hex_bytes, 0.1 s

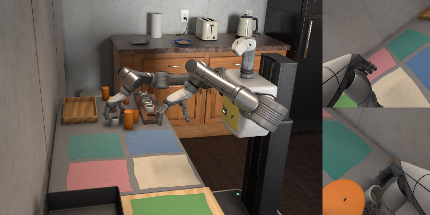R -232 816 1827, 0 100 0, -96 0 -27, 41, tips 14 20 134, 26 76 135, 6 79 135, -11 43 65. L 66 630 1414, 0 100 0, 98 0 22, 104, tips 9 10 133, 25 -112 135, 7 -113 135, -11 -113 131. Base. Camera 853, 1 38 93, 100 -3 0

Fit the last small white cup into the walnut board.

80380D7E8800800800C00800800800800800800800800800800800800800800800800800800000800800800800800800800800800800800800800800800
